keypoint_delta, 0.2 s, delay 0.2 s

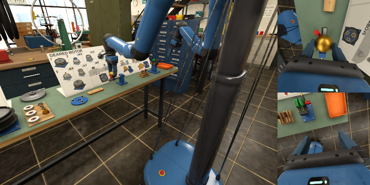R 290 247 1199, -14 93 34, 75 -13 65, 94. L -194 328 951, 0 100 0, -63 0 78, 58. Base. Camera 439, -1 46 89, 100 1 0

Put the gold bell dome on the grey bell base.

R500500500 L500500499563501506437501494 B500500500
